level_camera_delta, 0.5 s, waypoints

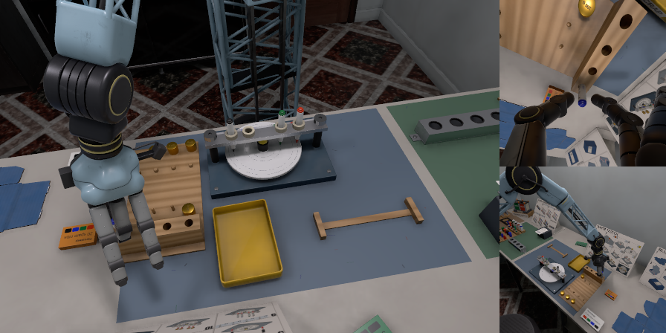R -281 517 309, -21 97 -16, 56 -2 -83, 30, tips 0 -28 176, 30 124 157, 0 25 179, -30 125 156. Base. Camera 620, -4 77 64, 100 6 0

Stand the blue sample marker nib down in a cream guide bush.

R500502500500500500488t500506500i500500500m500494500r500500500
